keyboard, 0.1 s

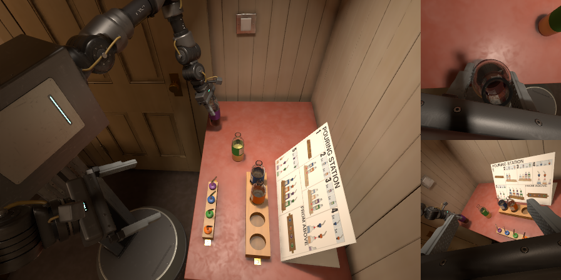R -173 429 231, 73 40 55, 46 31 -83, 110. L -48 802 843, 36 93 -12, -33 1 -94, 53. Base. Camera 944, -6 77 63, 100 8 0

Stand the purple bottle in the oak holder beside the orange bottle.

L> d1 s19 q4 x11
